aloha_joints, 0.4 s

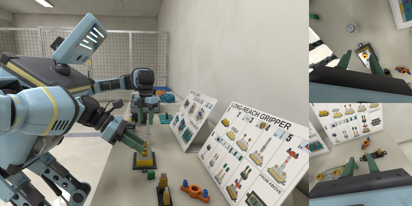R joints 147 65 -117 136 -142 62 84, 544 -257 160, 82 7 -57, 8 -100 -1, 36. L joints 130 13 -84 84 -83 98 -53, 529 19 159, 0 0 -100, 82 -57 0, 53. Torso joints 325. Base. Camera 632 -780 407, -8 98 -20, 100 8 1
[2.266, 0.230, -1.474, 1.469, -1.457, 1.706, -0.930, 0.48, 2.562, 1.131, -2.040, 2.372, -2.485, 1.086, 1.466, 0.33, 0.325, 0.000, 0.000, 0.000]

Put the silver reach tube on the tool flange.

[2.279, 0.256, -1.476, 1.486, -1.445, 1.713, -0.644, 0.48, 2.562, 1.131, -2.040, 2.372, -2.485, 1.087, 1.467, 0.33, 0.325, 0.000, 0.000, 0.000]
